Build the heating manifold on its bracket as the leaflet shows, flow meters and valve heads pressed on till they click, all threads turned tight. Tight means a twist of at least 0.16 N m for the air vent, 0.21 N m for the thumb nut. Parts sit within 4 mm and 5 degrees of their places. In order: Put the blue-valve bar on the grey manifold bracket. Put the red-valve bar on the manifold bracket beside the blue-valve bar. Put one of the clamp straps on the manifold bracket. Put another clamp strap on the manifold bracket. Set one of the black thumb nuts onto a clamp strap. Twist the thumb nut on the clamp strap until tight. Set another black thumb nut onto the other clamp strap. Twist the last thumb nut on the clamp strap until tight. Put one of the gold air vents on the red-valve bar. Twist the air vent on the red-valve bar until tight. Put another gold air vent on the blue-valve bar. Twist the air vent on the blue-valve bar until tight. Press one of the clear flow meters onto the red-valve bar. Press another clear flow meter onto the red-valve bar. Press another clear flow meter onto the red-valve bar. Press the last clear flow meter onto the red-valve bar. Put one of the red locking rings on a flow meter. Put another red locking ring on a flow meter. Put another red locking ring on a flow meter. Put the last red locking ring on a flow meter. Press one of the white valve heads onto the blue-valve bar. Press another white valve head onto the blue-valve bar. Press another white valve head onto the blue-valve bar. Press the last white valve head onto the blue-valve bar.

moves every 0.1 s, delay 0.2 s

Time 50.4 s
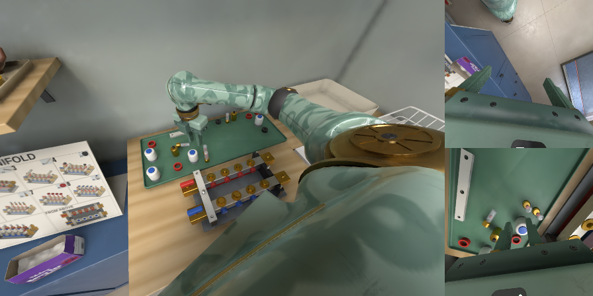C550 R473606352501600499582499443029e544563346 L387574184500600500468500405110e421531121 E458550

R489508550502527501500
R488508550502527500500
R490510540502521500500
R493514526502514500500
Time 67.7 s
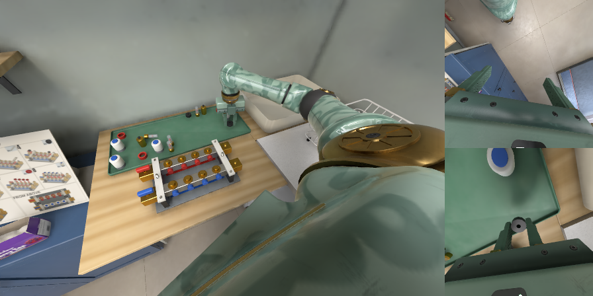C550 R507612381500600501599500516029e568562342 L387575184500600500468500405110e420531121 E458550

R492486460498458500500
R492486460498458500500
R492485459498457500500
R492485459499458500500
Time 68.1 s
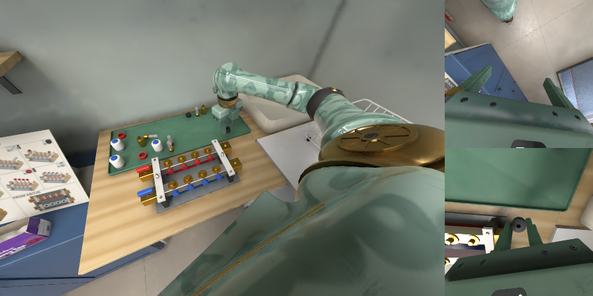C550 R504606365500600501572500570029e572561341 L387575184500600500468500405110e420531121 E458550

R492485459499458500500
R492486460498459500500
R492487463498461500500
R494497474499472500500
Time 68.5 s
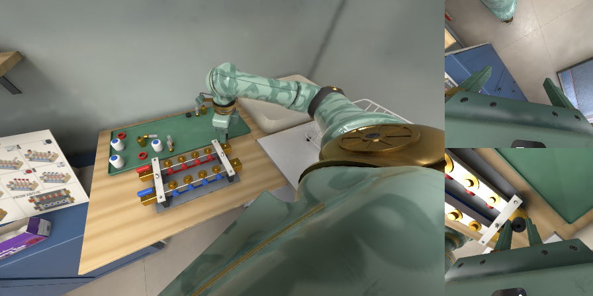C550 R500600347500600501519499598029e571560342 L387575184500600500468500405110e420531121 E458550

R496507485499484500500
R499508494499494500500e498511497
hold
R500500500
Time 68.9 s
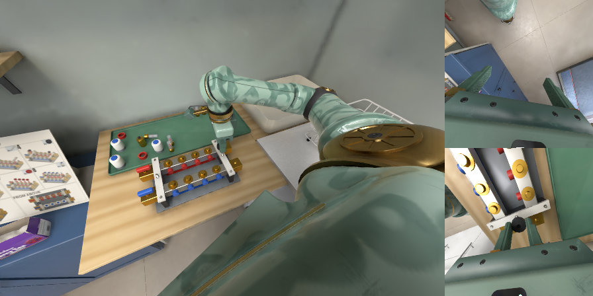C550 R498599336500600500478500597029e568562343 L387575184500600500468500405110e421531121 E458550

R500500500
hold
R503502499501500502500
R504504498503500504500
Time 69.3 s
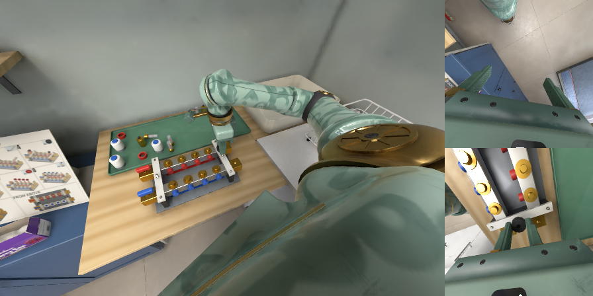C550 R498600336500600500476500597029e567564342 L387575184500600500468500405110e421531121 E458550

R504505499502500504500
R502507499501500502500
R500511500
R499513500
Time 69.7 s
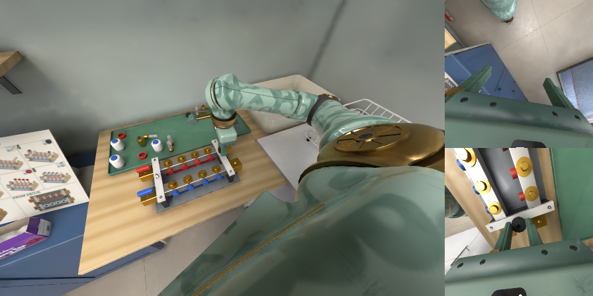C550 R499602335496600502476497597029e571565340 L387575184500600500468500405110e420531121 E458550

R500509500
hold
R500501499
R500501499500500500505
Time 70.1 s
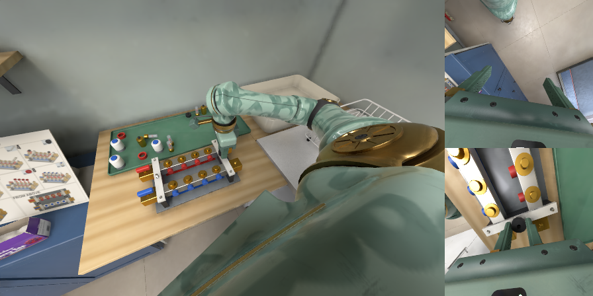C550 R499606336496600502476497597029e571568339 L387575184500600500468500405110e420531121 E458550

R500501499500504500500
R500501499500524500500
R500502499501546500500
R500502499501558500500
R500502499501562500500
